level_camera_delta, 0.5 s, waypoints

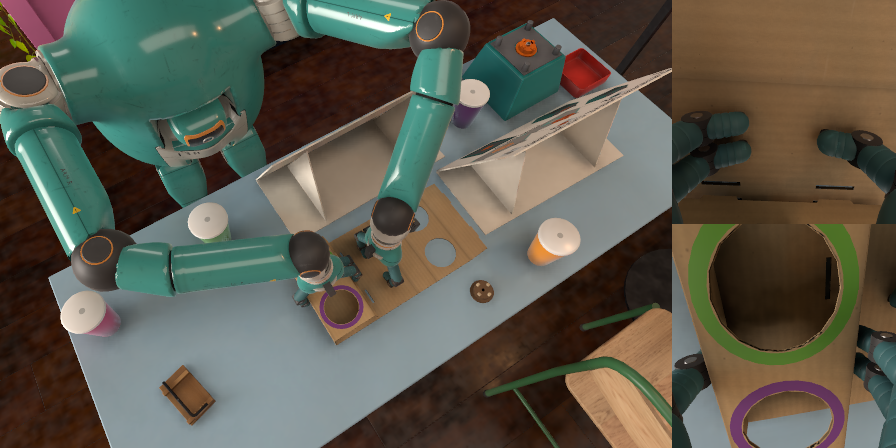R -23 907 285, 12 99 8, 85 -15 51, 96, tips 0 -57 146, 12 56 147, -12 56 147. L 83 943 346, -4 100 -2, 53 0 -85, 45, tips 0 32 130, 12 -31 130, -12 -31 131. Base. Camera 1706, -1 90 43, 100 1 0

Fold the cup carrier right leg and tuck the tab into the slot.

R502506500496500506484t500507500i500496500m500496500 L500510502500500501505t500503501i500494505m500500499 B500500500
